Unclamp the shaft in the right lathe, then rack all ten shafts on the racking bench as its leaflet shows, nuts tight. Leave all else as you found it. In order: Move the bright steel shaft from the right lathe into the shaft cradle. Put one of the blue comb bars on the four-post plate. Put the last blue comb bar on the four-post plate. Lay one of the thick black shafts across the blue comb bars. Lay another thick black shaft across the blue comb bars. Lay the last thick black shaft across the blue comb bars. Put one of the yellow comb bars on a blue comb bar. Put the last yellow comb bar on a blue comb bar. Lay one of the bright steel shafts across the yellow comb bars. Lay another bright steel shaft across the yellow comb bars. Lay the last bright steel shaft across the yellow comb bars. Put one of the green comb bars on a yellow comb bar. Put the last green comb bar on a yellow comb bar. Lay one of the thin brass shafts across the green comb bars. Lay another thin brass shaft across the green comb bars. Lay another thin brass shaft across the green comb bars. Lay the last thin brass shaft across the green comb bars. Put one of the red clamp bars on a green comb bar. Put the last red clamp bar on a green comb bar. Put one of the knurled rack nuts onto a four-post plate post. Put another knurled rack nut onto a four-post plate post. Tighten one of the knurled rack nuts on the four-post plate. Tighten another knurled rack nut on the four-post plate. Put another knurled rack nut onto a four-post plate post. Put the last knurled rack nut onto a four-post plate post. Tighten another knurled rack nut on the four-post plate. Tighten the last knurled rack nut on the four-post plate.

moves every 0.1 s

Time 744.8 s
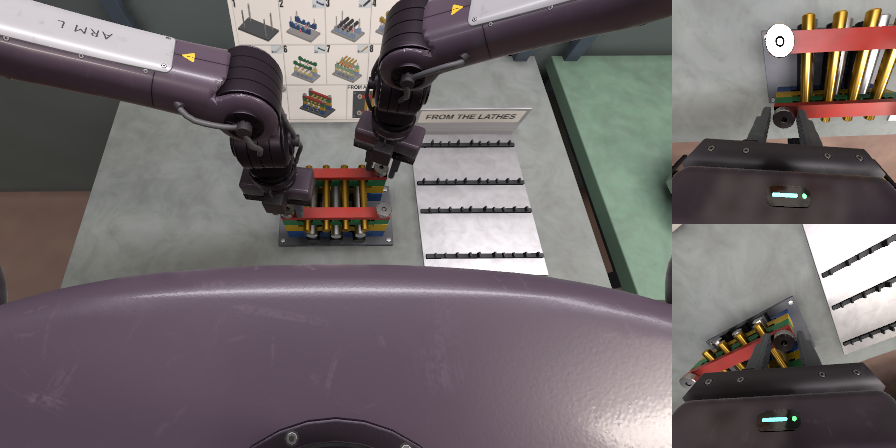C568 R525638333500600500596500474037e581526307 L479639311500600499600500499037e414536305 E500568

R500499499500444500500 L500500499500445500500
R500500498500445500500e500502501 L500500499500445500500
R500499499500445500500 L500499498500444500500
R501500499500445500500e498502501 L500499499500444501500
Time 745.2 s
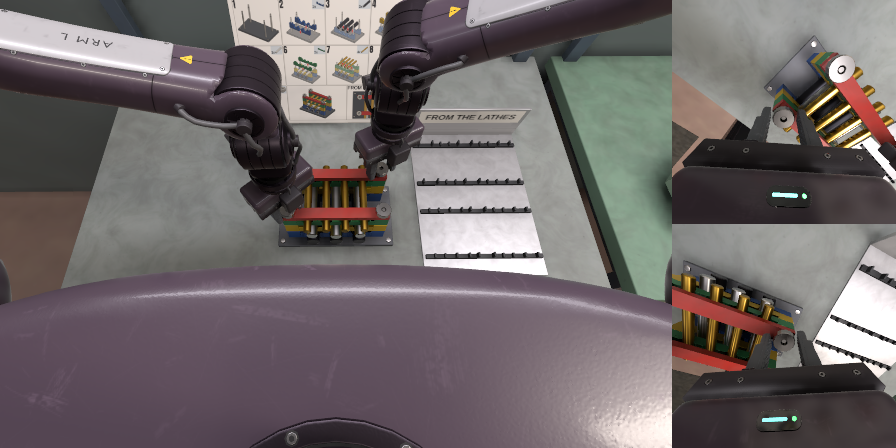C568 R525639333501600500584500555037e580525307 L479639310501600500568500574037e412541304 E500568

R500499499500445500500e502502500 L501500499500445501500e499508501
R501499498500444500500e500502500 L501500499500445500500e502498501
R500499499500444500500e500502501 L501499499500445500500e501496500
R500500499499445500500 L500499499500444500500
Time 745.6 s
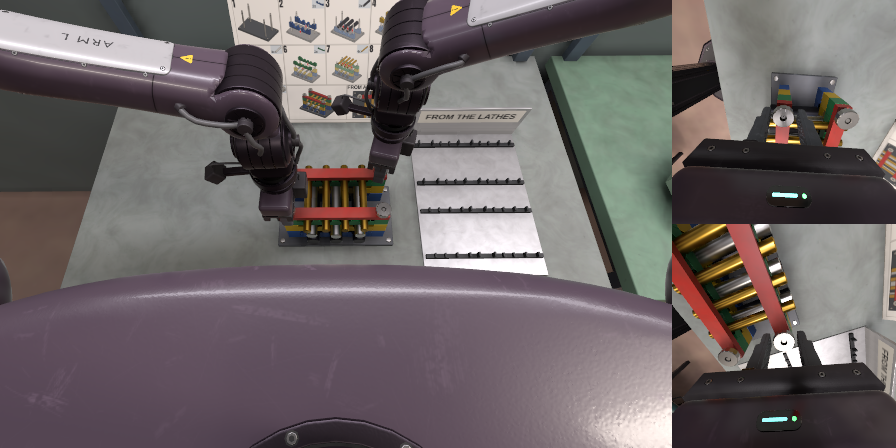C568 R525638333500600500515500599037e580526307 L479639311500600500490500600037e412542304 E500568

R500500499499445500500e500502501 L499500499499444500500e501500500
R500499499500444500500e502504500 L500500499499445500500e502496502
R501499499500444501500e501502500 L501499499500445500500
R501499499500446500500 L500499498500446500500
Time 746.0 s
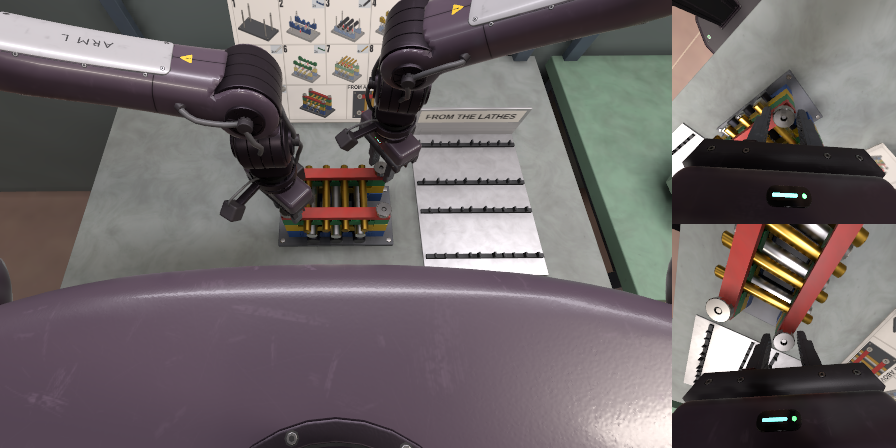C568 R525638333500600500437500577037e581525307 L479639311501600500420500560037e412542304 E500568

R500499499500464500500 L500499498500463500500
R499499499500485500500 L499499499500485500500
R500499499 L500499499
hold
